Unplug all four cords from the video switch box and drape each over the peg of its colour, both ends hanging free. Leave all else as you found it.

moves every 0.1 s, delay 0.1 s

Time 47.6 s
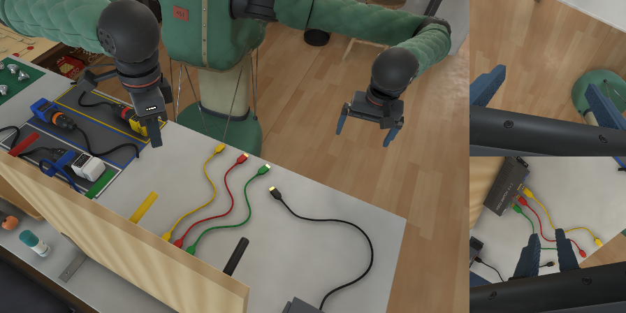C552 R462620355500599490456509589022e368593442 L583656392500600500406500534110e654639489

R516534508502482501500
R516534508502482501500
R516534507502482501500
R517534507502481500500
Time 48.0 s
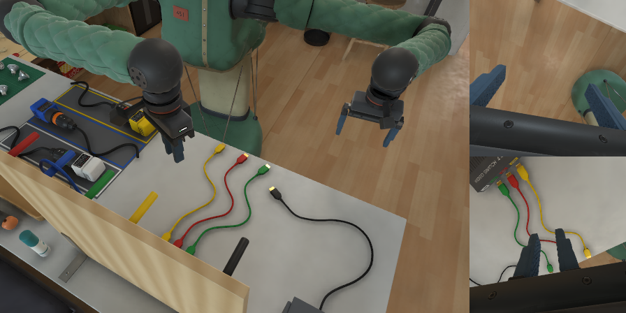C552 R469636358501600493432506573022e370602439 L583656392500600500406500534110e654639489

R517535508501481500500
R516535508501481501500
R516535507502481501500
R517534507502482501500
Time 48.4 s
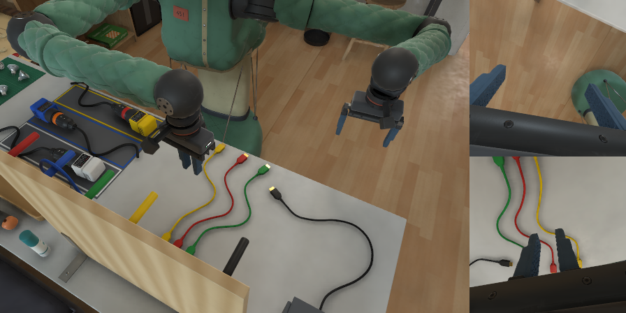C552 R477652361501600496414503551022e373611437 L583656392500600500406500534110e654639489

R517535507502482501500
R516535507502481500500
R514536507501484500500
R509537505500489501500
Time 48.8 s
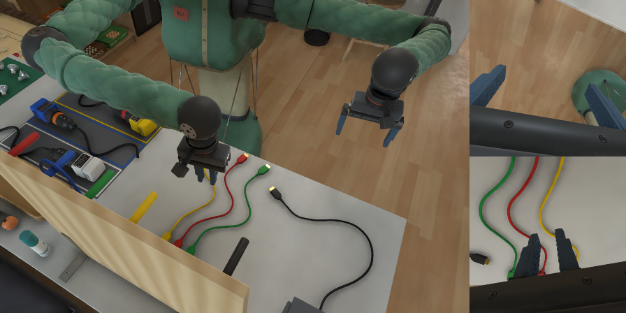C552 R484668364501600500403501525022e378620434 L583656392500600500406500534110e654639489

R505532503500493500500
R501521502
R499512502500500500500
R500505501
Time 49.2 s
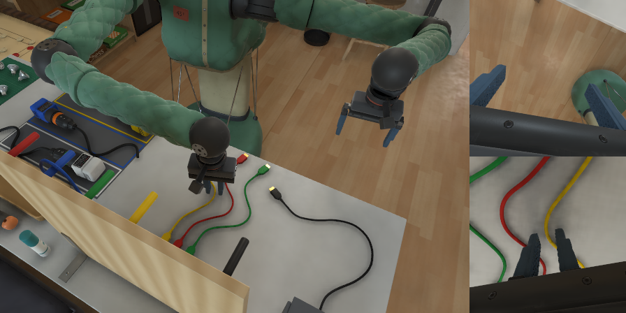C552 R487682365500600500401500513022e380627434 L583656392500600500406500534110e654639489

R500502501
hold
hold
R500500501500500500478
hold
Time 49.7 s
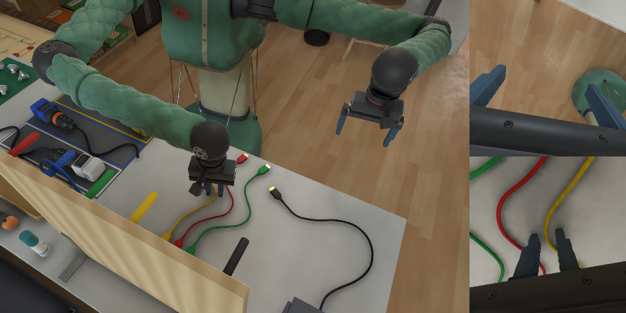C552 R487684365500600500401500514022e380628433 L583656392500600500406500534110e654639489

hold
hold
hold
hold
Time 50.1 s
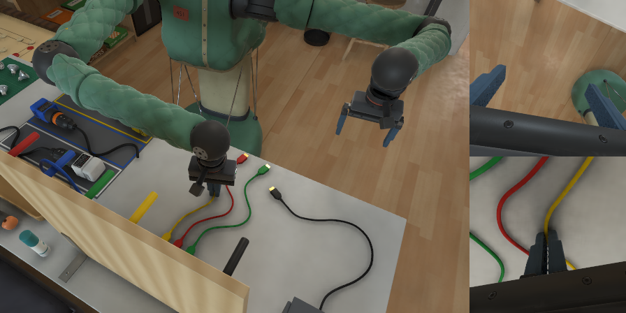C552 R487684365500600500401500514004e380628433 L583656392500600500406500534110e654639489

R499498501
R500492500500503499500
R500483499499507498500
R500471497498511497500
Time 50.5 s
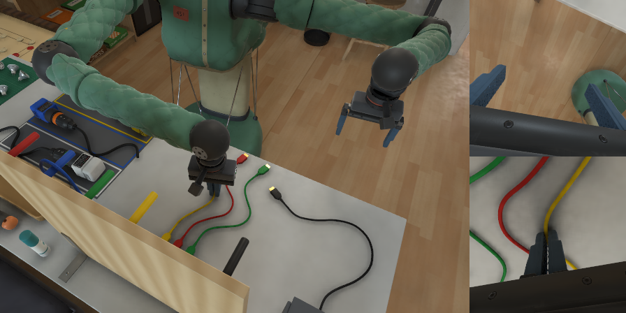C552 R487683365501600500401500515004e380628433 L583657392500600500406500534110e654639489

R501463496498515496500
R501458495498517495500
R501457494498518495500
R500459492497518495500
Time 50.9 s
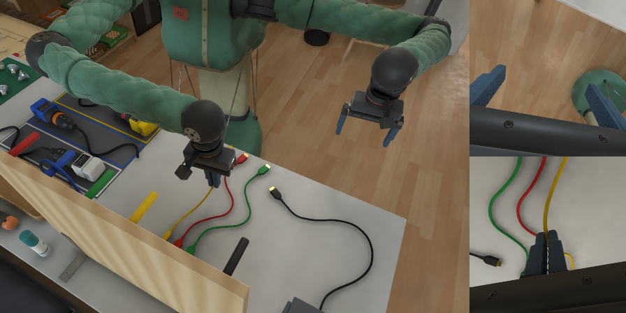C552 R488666362507600496408508539004e379622434 L583656392500600500406500534110e654639489

R500461491497518495500
R498463490498518495500
R497467489498518495500
R496469487497518495500
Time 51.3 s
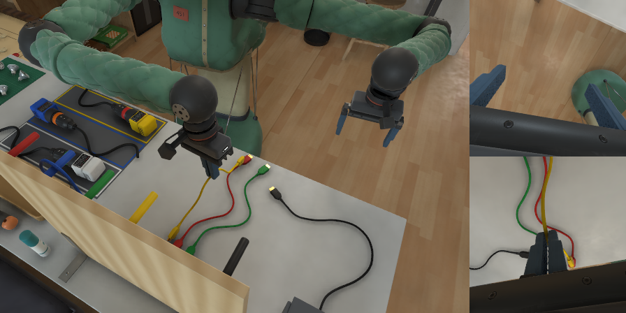C552 R488650357512599491423515562004e378614435 L583656392500600500406500534110e654639489

R496470486497517495500
R496470486497518495500
R496471487497518495500
R496469486497518495500
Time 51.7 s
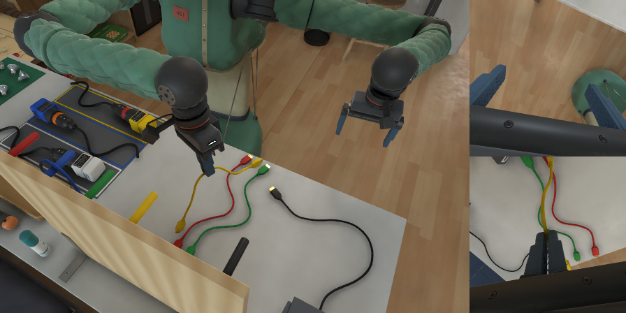C552 R486638351516597483444523580004e378608436 L583656392500600500406500534110e654639489

R496470486498518495500
R495471486498518495500
R495471487497518495500
R495471487497518495500
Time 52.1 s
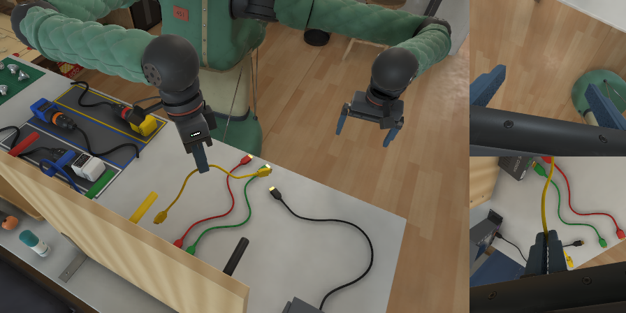C552 R485626344518595476470529591004e379602436 L583656392500600500406500534110e654639489

R495470486497518495500
R494469486497518495500
R495471487497518495500
R495471487497517495500
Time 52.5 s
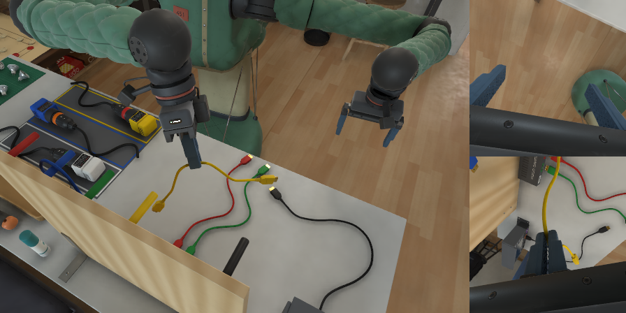C552 R483614337517593468497533594004e382595438 L583656392500600500406500534110e654639489

R495470486497518495500
R495471487497518495500
R494470487497518496500
R493470487498518496500
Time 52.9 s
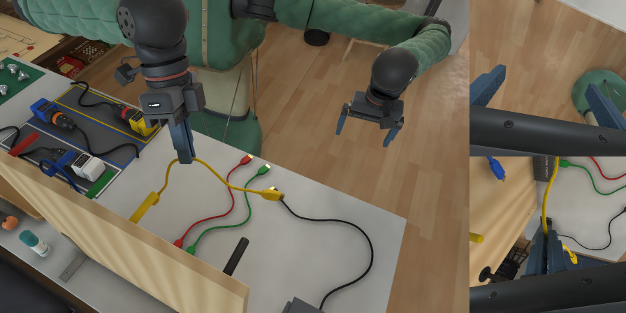C552 R481603332515591461522536591004e386588439 L583656392500600500406500534110e654639489

R494471486497518495500
R489476479497516496500
R484481471498512497500
R483490468499507498500
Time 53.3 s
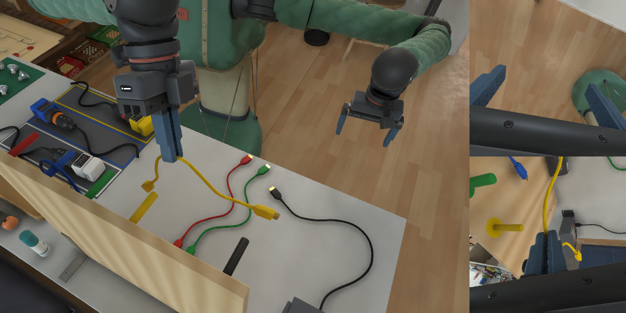C552 R477590322509589455549536580004e394582440 L583656392500600500406500534110e654639489

R481497468
R482501471
R484502477
R491505488
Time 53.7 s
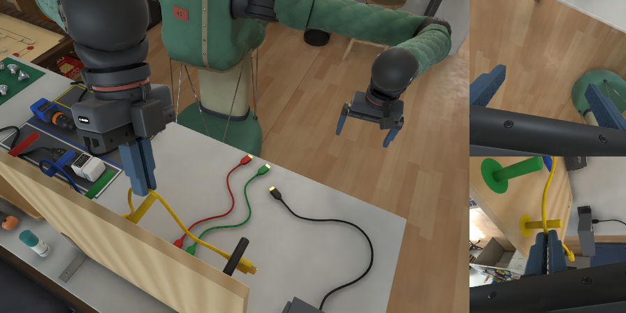C552 R470590307508589455553535577004e407582439 L583657392500600500406500534110e654639489

R496507497
R498504502499500500500
hold
R499499503
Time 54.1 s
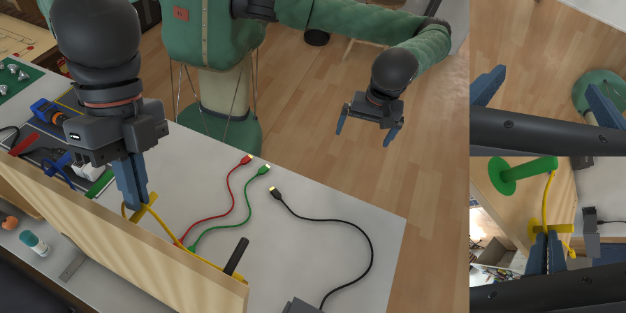C552 R468592304508588453553536577004e409583438 L583656392500600500406500534110e654639489

hold
hold
hold
hold
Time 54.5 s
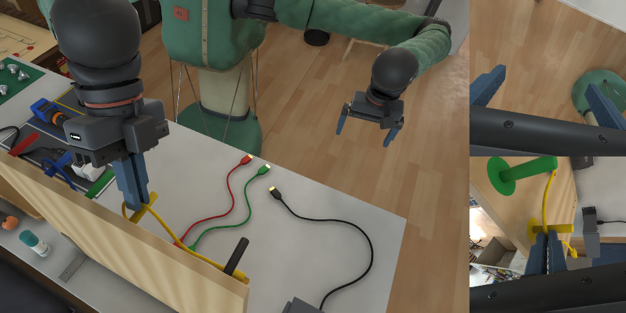C552 R469592304508588454553536577004e409583438 L583656392500600500406500534110e654639489

hold
hold
hold
hold
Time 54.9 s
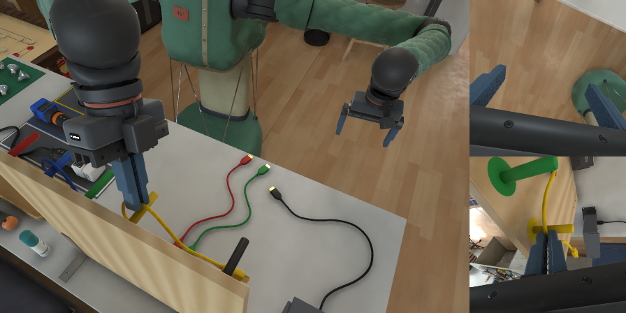C552 R469592304508588454553536577004e409583438 L583656392500600500406500534110e654639489

hold
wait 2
R499499503500500500518
hold
hold
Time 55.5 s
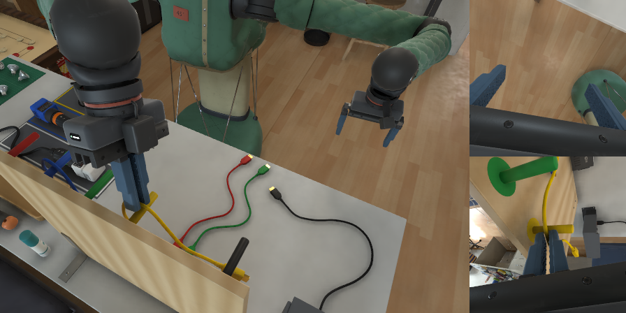C552 R469592305508588454553536577017e409583438 L583656392500600500406500534110e654639489

hold
R500494503
R501486505
R506482514500497501500
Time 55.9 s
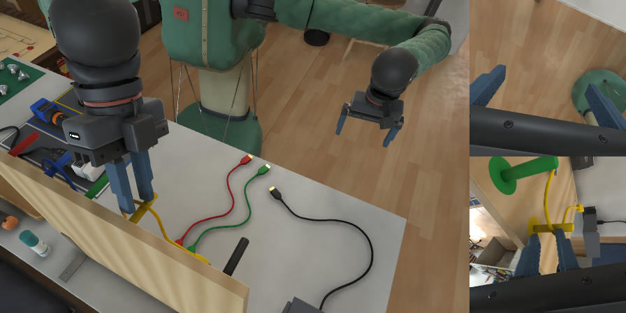C552 R469591305508588454553535577022e410583438 L583656392500600500406500534110e654639489

R514486530501490502500
R519494541502485504500
R521501545503484505500
R523507544504482505500
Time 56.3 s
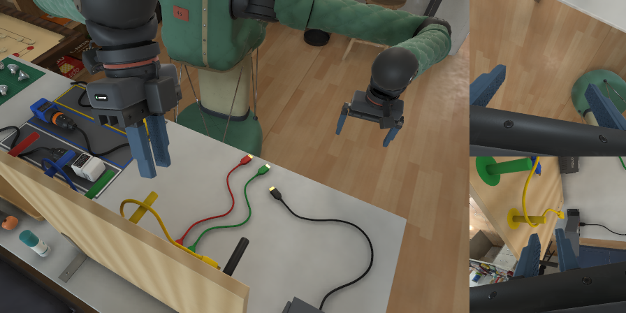C552 R475587317511590457539536585022e402580440 L583656392500600500406500534110e654639489

R522514539504481505500
R518521531504482504500
R514529523504482504500
R510535518504482505500
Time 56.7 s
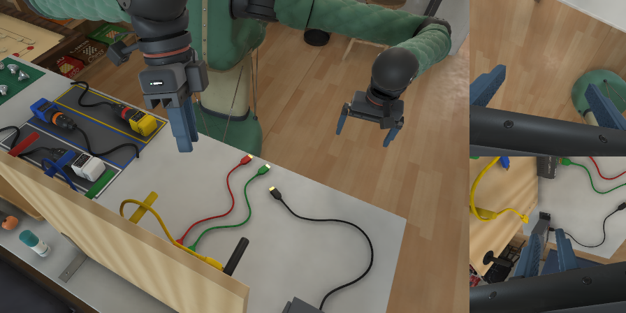C552 R484595332514592464512534593022e393583440 L583656392500600500406500534110e654639489

R509538515504482505500
R508538513504482505500
R508538513504482505500
R508538512504482505500
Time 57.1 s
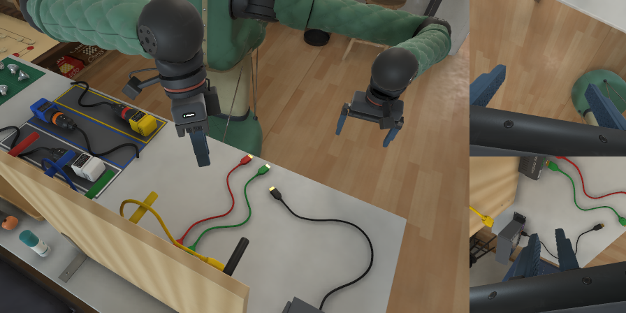C552 R488612338515595474484529594022e390591437 L583656392500600500406500534110e654639489

R507538512503482505500
R507537512503483504500
R507538512503483504500
R507539512503482505500
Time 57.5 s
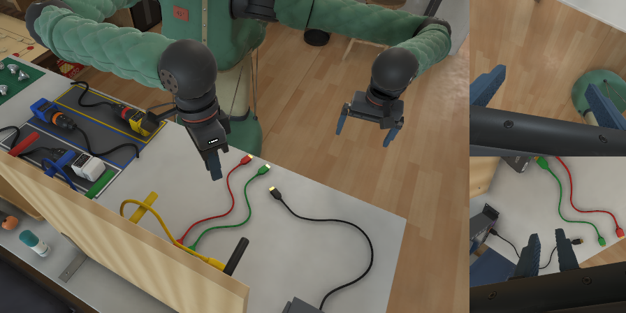C552 R491629343514597482457522587022e389600435 L583656392500600500406500534110e654639489

R507538512504482505500e514527493
R507538512504482505500
R507539512503482505500
R507538512503483505500
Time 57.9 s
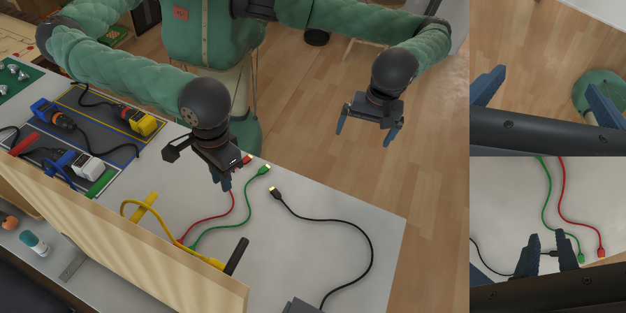C552 R494647347510599491433514573022e391610433 L583656392500600500406500534110e654638489

R507538512503483505500
R506537511503482505500
R506537511503482505500
R506538510503485504500
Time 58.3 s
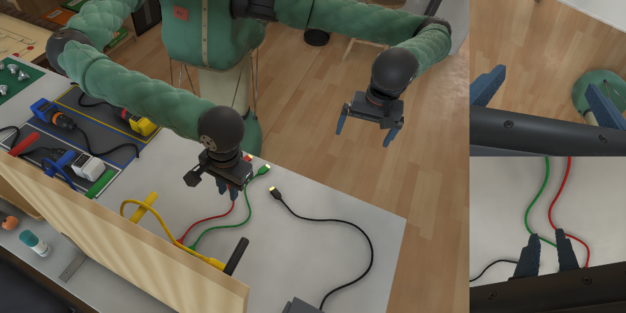C552 R497662351505600496417506556022e394618432 L583656392500600500406500534110e654638489

R504539508502489503500
R501534505501493502500
R500523503
R500513502
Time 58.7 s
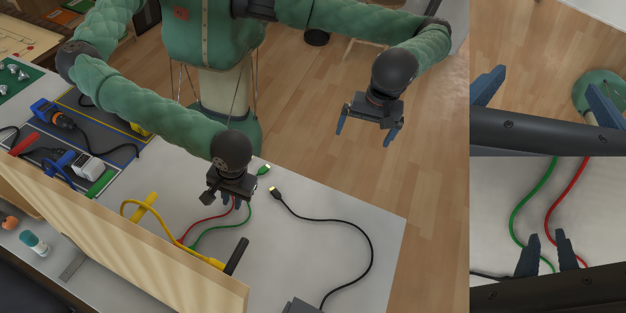C552 R499681354500600500408500540022e397626431 L583656392500600500406500534110e654638489

R500506502
R500502502
R499500501
hold
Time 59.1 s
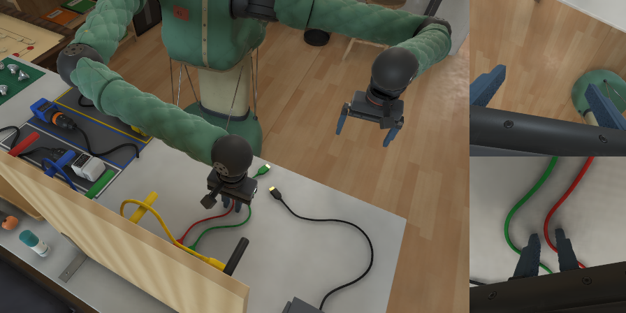C552 R499684355500600500408500540022e397628431 L583656392500600500406500534110e654638489

hold
R499499501500500500478
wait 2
R500499501
hold
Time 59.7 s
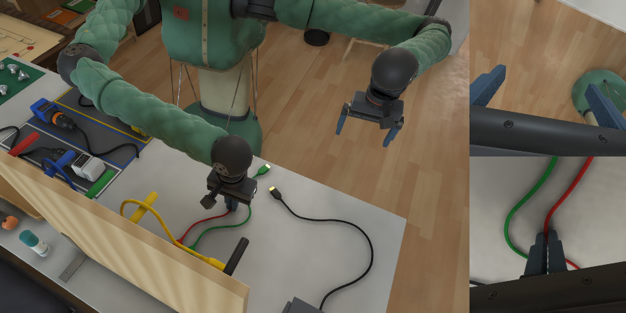C552 R499684355500600500408500540004e397628431 L583656392500600500406500534110e654638489

hold
R498496502500501500500
R493489503499504500500
R486477505499507500500
R478465508499511499500
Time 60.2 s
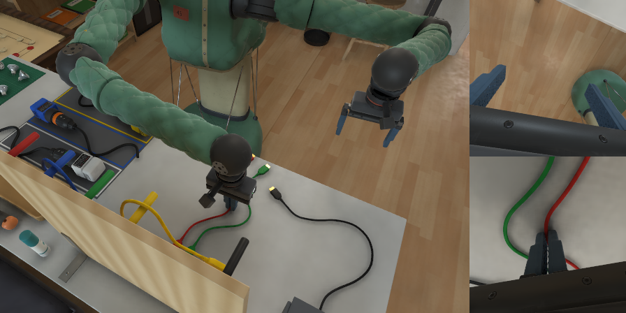C552 R498682355500600500409500542004e396627431 L583657392500600500406500534110e654638489

R475459510498514499500
R471455510498516499500
R471455508499516500500
R471457506499517500500
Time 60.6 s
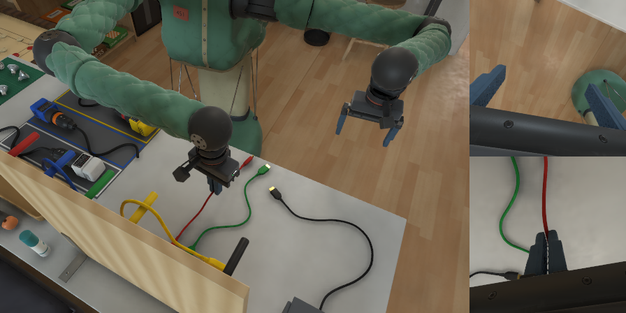C552 R487666358501600497420503559004e383619433 L583656392500600500406500534110e654638489

R471457504498518499500
R470460501498518499500
R471463499498518499500
R472465498498519500500
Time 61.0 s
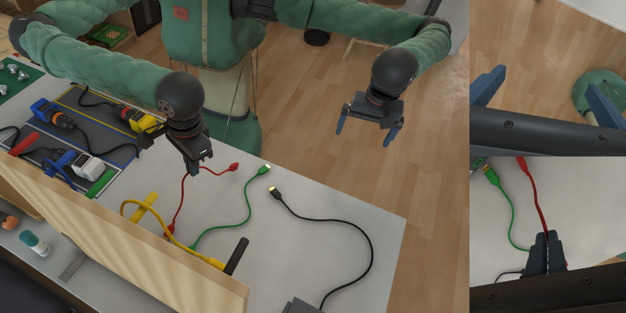C552 R476650359501600494435505576004e372609437 L583656392500600500406500534110e654638489

R471465497498519500500
R473466498498518499500
R472465498498518499500
R472465498498518500500
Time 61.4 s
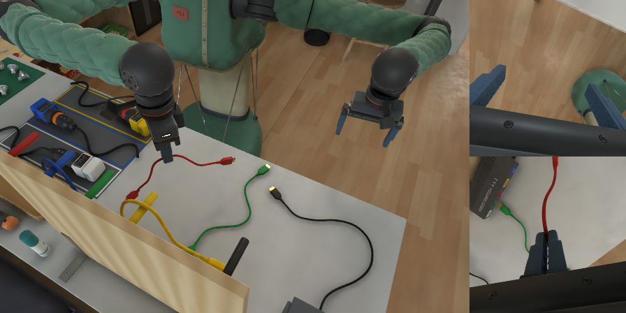C552 R463634357500600491462508592004e365601441 L583656392500600500406500534110e654639489

R472466497498518500500
R472465497498519499500
R472466498498518499500
R471466498498518500500
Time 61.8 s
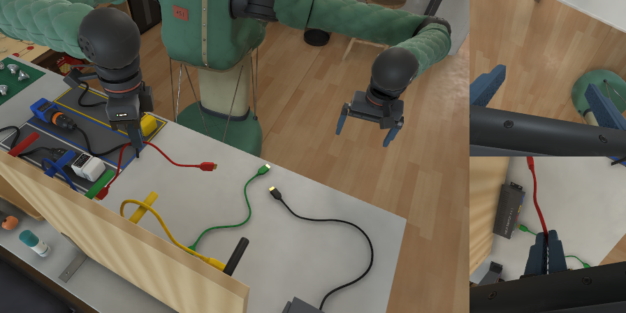C552 R451619355498599489489511599004e360593445 L583656392500600500406500534110e654639489

R472466498497518500500
R472465497497518500500
R471465497498519499500e502474510
R471466498498519499500e503471511
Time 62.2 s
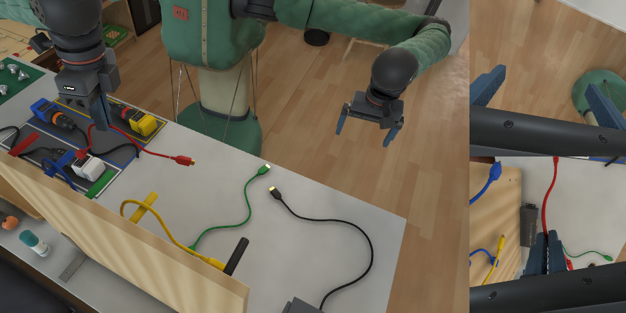C552 R438605353495599486517515597004e356585449 L583656392500600500406500534110e654639489

R471467494498517500500
R471474485498513500500
R472482476498510500500
R477493472499505500500
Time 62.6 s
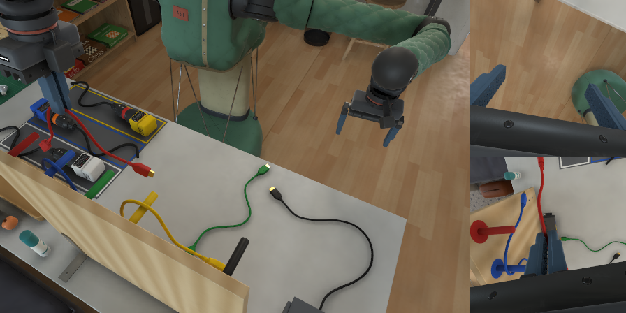C552 R426592349492599485541517590004e356575454 L583656392500600500406500534110e654639489

R480499471
R483503473
R488504480499500500500
R494506491
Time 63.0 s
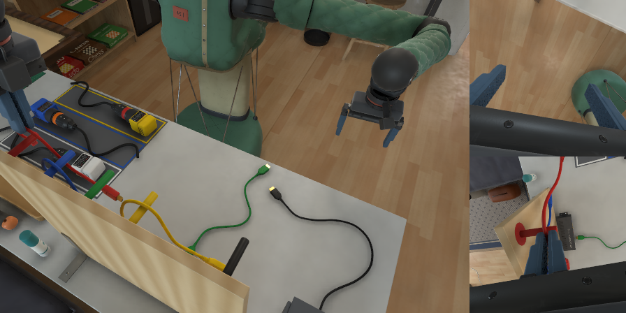C552 R417591336492599486545517588004e364575450 L583657392500600500406500534110e654639489

R498505499
R499502502
hold
hold
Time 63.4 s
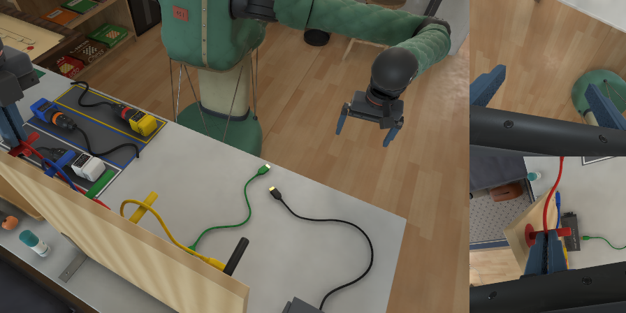C552 R415593333492599485545517588004e364577449 L583656392500600500406500534110e654639489

R500499501
hold
hold
hold
